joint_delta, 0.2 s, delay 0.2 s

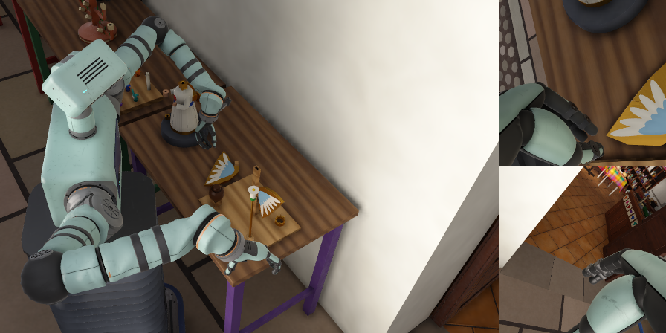R joints 42 128 -27 113 135 -67 36, 374 -423 490, 0 0 -100, 100 0 0, 81, tips 13 -10 103, 18 89 104, 3 90 105. L joints 78 82 -103 115 -100 70 -12, 363 310 149, 35 -42 -84, 77 -39 51, 10, tips 13 -27 105, 18 -48 107, 3 -51 105. Torso joints 352. Base. Camera 221 -992 1433, 15 67 -73, 99 -15 6

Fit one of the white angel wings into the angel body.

R501501499501501501499500 L502419483408506563488556t500529500i500468499m500470500 B500500500
